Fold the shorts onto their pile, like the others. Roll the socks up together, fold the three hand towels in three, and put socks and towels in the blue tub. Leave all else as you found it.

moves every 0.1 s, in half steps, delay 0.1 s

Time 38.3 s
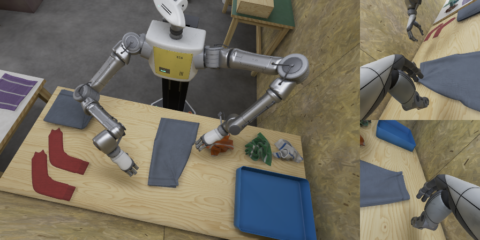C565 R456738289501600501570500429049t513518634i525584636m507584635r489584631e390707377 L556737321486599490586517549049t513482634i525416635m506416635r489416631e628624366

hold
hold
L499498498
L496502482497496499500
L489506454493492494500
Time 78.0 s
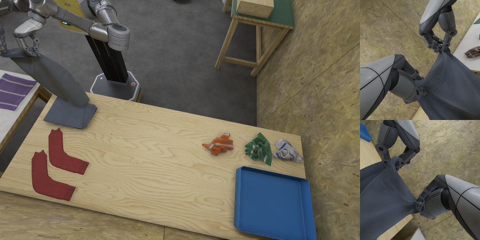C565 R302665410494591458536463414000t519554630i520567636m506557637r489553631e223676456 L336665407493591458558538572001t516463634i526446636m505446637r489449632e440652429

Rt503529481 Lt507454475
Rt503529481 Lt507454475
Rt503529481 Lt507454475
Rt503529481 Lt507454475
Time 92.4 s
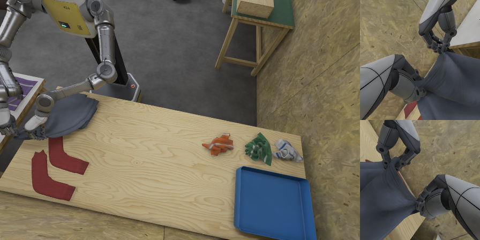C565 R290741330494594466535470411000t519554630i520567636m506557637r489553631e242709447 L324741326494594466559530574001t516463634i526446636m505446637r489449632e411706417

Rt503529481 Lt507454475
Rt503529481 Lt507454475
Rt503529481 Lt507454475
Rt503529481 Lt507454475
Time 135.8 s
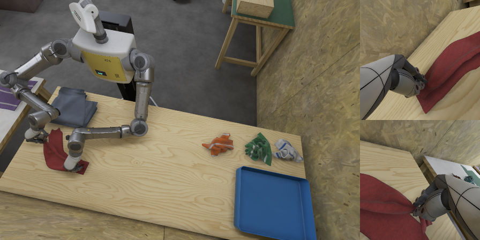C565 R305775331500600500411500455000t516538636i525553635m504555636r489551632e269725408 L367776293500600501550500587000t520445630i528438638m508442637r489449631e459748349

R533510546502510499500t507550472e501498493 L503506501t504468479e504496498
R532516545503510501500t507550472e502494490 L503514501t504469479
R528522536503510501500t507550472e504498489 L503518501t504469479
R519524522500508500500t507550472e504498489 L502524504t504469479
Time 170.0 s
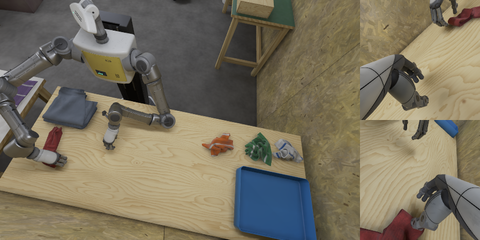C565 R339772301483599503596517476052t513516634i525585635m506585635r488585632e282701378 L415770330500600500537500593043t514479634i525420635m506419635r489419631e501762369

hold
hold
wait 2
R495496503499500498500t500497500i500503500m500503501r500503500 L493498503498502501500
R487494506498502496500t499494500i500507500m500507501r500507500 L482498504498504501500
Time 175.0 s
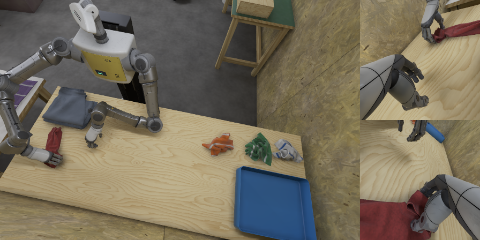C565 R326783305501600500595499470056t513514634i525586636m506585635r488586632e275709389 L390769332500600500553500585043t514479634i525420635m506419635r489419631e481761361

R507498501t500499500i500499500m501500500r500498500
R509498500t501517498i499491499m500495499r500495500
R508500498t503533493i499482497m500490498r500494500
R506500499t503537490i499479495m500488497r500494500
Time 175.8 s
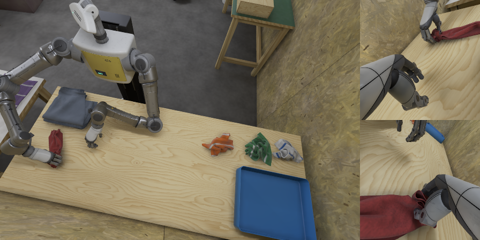C565 R329783304501600500595499470025t516533632i524574635m506576635r488578631e276710388 L390769332501600500553500585043t514479634i525420635m506419635r489419631e481761361

R503498501t496477500i500509500m500507500r500505500
Rt498486499i500501500m500501500
R501498502t499494499i500496500
Rt500499500
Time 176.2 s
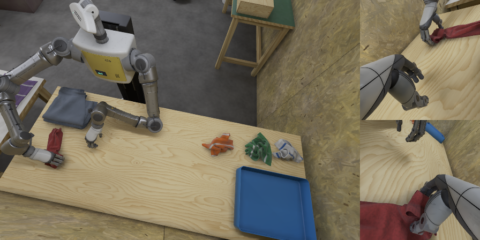C565 R329783304501600500595499470063t511506634i525586635m506585635r488584631e276710388 L390769332500600500553500585043t514479634i525420635m506419635r489419631e481761361

Rt501504500
Rt501506501
Rt501508501
R503496501501500506500t501508501
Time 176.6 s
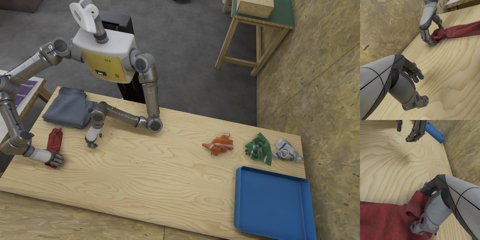C565 R329783304501600500595499470058t512509634i525583636m506584635r488584631e276709388 L390769332500600500553500585043t514479634i525420635m506419635r489419631e481761361

R503496501503500512500t501508500
R505496502504500514500t501507500
R505494502505500515500t501504499
R505492502506500517500t500501500
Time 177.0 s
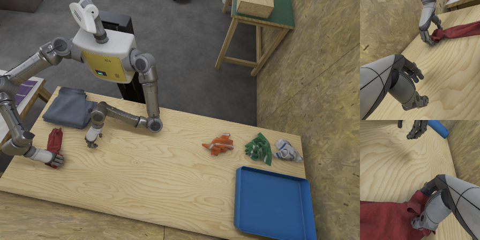C565 R329783304493600502595508470050t513518635i525583636m506584635r488584631e277708386 L390769332501600500553500585043t514479634i525420635m506419635r489419631e481761361

R507492501507500519500
R509492500506500522500
R511490499507500525500
R511492499508500527500
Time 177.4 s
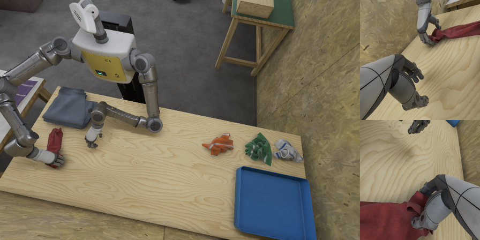C565 R329782304478597507593523470050t513518634i525583636m506584635r488584631e279704382 L390769332501600500553500585043t514479634i525420635m506419635r489419631e481761361

R513490499509500529500
R514490498510500531500
R513492499510500531500
R509494500506500522500
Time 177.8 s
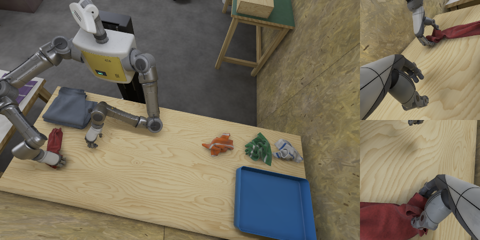C565 R331780303456588515584547473050t513518635i525583636m506584635r488584631e288700373 L390769332501600500553500585043t514479634i525420635m506419635r489419631e481761361

Re516492486
hold
hold
hold
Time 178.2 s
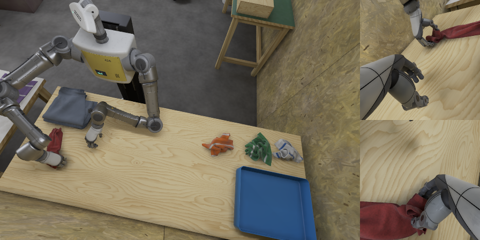C565 R331779303452586515582550473050t513518635i525583636m506584635r488584631e289699371 L390769332500600500553500585043t514479634i525420635m506419635r489419631e481760361

hold
hold
R501498502
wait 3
R501500502t501504500i500497500m500497500r500497500
R503502501502500499500t501506500i500495500m500495500r500495500
R503502501i500495500m500495500
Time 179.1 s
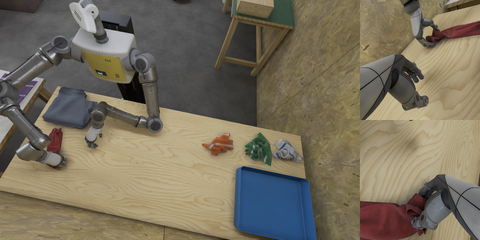C565 R331780303452587515582550473047t513519635i525582636m506582635r488583631e289699371 L390769332500600500553500585043t514479634i525420635m506419635r489419631e481760361

R503500501t501505500i500495500m500495500r500495500
R503500501t501505500i500495500m500495500r500495500
R503502501t501505500i500495500m500495500r500495500
Rt501505500i500494500m500495500r500495500
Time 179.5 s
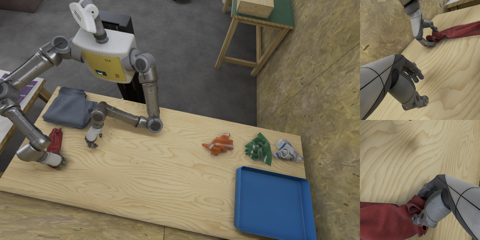C565 R331780303453587516583550474034t514526635i525575636m506576635r488576631e290699371 L390769332500600500553500585043t514479634i525420635m506419635r489419631e481760361

R501502502t501505500i500494500m500495500r500495500
Rt501505500i500494500m500495500r500495500
R501502502t501505500i500494500m500495500r500495500
Rt501505500i500494500m500495500r500495500
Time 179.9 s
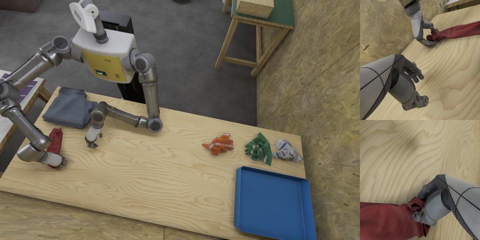C565 R331781303453587516583550474022t515531635i525568636m506570635r488570631e290700371 L390769332500600500553500585043t514479634i525420635m506419635r489419631e481760361

R504502503t501506500i500494500m500495500r500495500
Rt501506500i500494500m500495500r500495500
R501502502499500498500t501507500i500493500m500494500r500495500
R498502501498500496500t501508499i500492499m500494499r500495500
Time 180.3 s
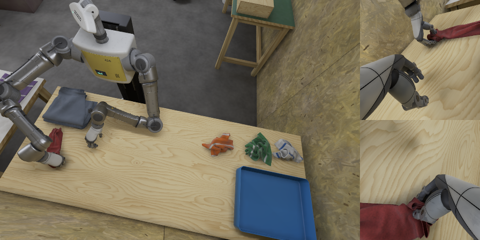C565 R332782303453587516583550474013t516535635i525563636m506565636r488564631e290700371 L390769332500600500553500585043t514479634i525420635m506419635r489419631e481760361

R497502504498500496500t501504499i499491499m500493499r500495500
R497502504497500495500i499490498m500493499r500495500
R497502504497500495500i499496498m500493499r500494500
R499502503497500495500m500493499r500494500
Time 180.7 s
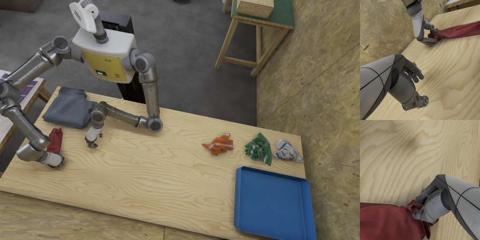C565 R331782303456588515584547473011t515532636i526557637m507560636r488559632e289701372 L391769332500600500553500585043t514479634i525420635m506419635r489419631e481760361

R501502502m500493499r500494500
R501502502498500496500t502509498i499499499m500495499r500495499
Rt503521495i498491497m499495497
Rt505537487i496483493m499491495
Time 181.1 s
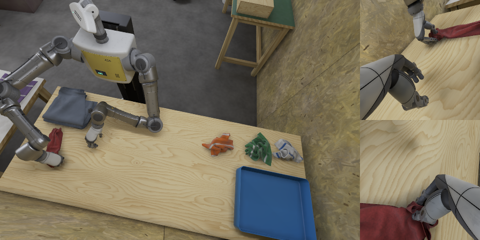C565 R331783303458590513586544472010t515530636i525555636m507556637r488553632e288702373 L391769332500600500553500585043t514479634i525420635m506419635r489419631e481760361

Rt507551476i494475487m498487492
Rt508554472i492473485m499485491
Rt508553472
Rt508552473
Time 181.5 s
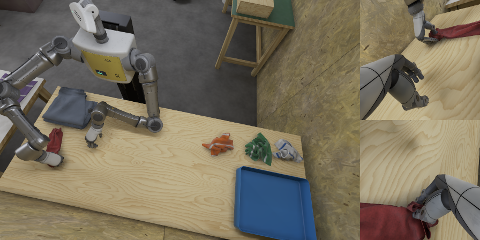C565 R331783303458590513586544472006t516533636i526555636m501556636r488552632e288702373 L390769332500600500553500585043t514479634i525420635m506419635r489419631e481760361

Rt508552472
Rt508552473
Rt508552473
Rt508552473 L503498501
R505492502500500496500t508551473 L514498502
R511482499498500492500t508551473 L528498502
R523476498497500488500t508551473 L543498502
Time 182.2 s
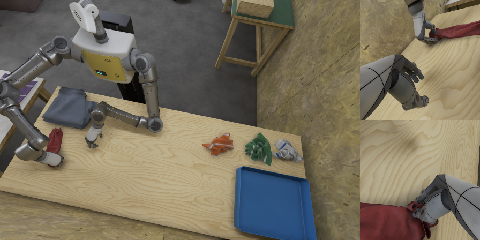C565 R331782303459590514586543473006t516534635i526555636m502556636r488552632e288701373 L391769332501600500553500585043t514479634i525420635m506419635r489419631e482761361

R534476497495502489500t508551473 L557498500
R539482495496502491500t508551473 L564500501
R544488495498500490500t508551473 L564500499
R550494494498500492500t508551473 L559498499
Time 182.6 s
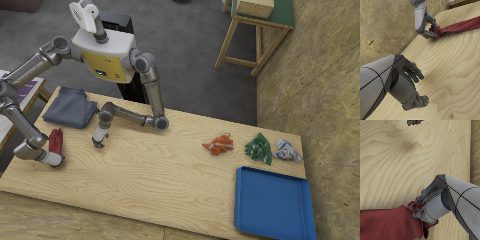C565 R337778302466593511589536471006t516534635i526555636m501556636r488553632e287701374 L402769332500600499553500585043t514479634i525420635m506419635r489419631e493761365

R557498493497502495500t507551473e526504479 L555498499
R562498495497502495500t507551473 L552500498
R562496495497502495500t507551473 L548498499
R563498497t507551473 L544498499
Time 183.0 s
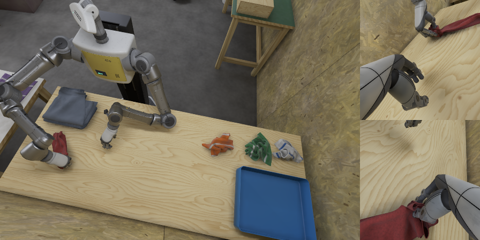C565 R351778300471595510590531470006t516534635i526556636m501556636r488553632e293702369 L415769331500600500553500585043t514479634i525420635m506419635r489419631e507759370

R562498495498502496500t507551473 L542498500
R560498496t507551473 L541500498
R560498496498502496500t507551473 L541498498
R560498496t507551473 L539498499
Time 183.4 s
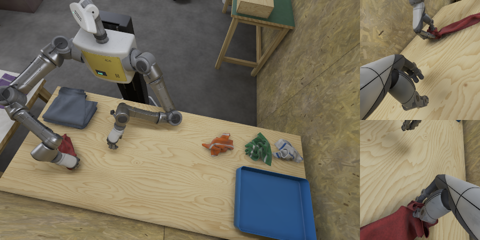C565 R364778299473596510590529469006t516534635i526556636m501556636r488553632e300704365 L424769331500600500553500585043t514479634i525420635m506419635r489419631e515757375

R560496496498500496500t507551473e538502478 L539498499500500500500
R560496496498500496500t507551473 L539500499
R561498498498502496500t507550473 L538498500
R561500498t507550473 L539498497
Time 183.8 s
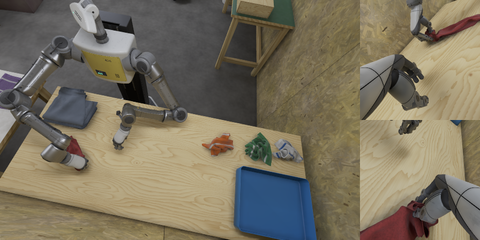C565 R377778298475596510591527468005t516534635i526556636m501556636r488553632e308705360 L433769330500600500553500585043t514479634i525420635m506419635r489419631e523754380

R558498497496500497500t507550473 L537498498
R547496498t507550473 L530500499
R533496500t507550473 L521500501
R515498499499502498500t507550473 L510498502500500500500
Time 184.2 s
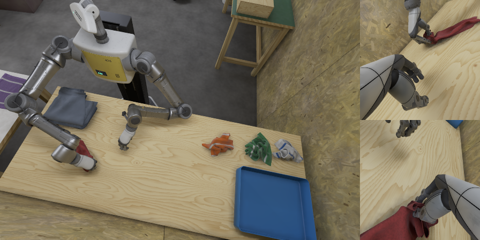C565 R388778297476597509591526467005t516534635i526556636m501556636r488553632e314706358 L440769329500600500553500585043t514479634i525420635m506419635r489419631e529752383

Rt507550473
Rt507550473
Rt507550473
Rt507550473
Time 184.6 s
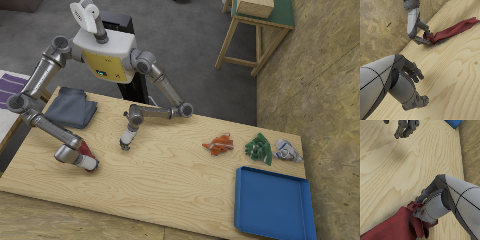C565 R390778296476597509591525467005t516535635i526556636m501556636r488553632e315707357 L441769329500600500553500585043t514479634i525420635m506419635r489419631e530751384

Rt507550473
R497498504t507550473 L496498502
Rt507550473 L495498503
R497498504t507550473
Rt507550473
